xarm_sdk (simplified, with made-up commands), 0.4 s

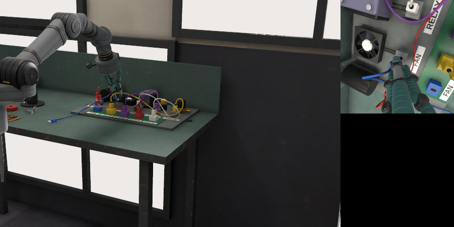R 766 -122 81, 41 0 -91, -50 -83 -23, 17. Base. Camera -859 -1101 555, 88 38 -29, 41 -91 3
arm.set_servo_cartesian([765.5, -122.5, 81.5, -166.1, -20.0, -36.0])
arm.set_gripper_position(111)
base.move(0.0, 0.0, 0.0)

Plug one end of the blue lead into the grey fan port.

arm.set_servo_cartesian([765.4, -122.8, 78.3, -166.1, -19.8, -35.7])
arm.set_gripper_position(3)
